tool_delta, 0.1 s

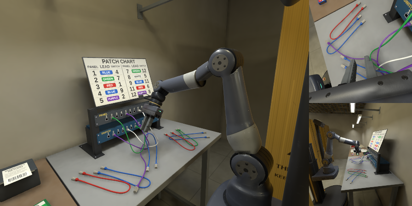R -60 295 724, -42 84 -33, -61 1 79, 22. Base. Camera 1298, -1 22 97, 100 3 0

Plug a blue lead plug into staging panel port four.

R502473531516496475500 B500500500
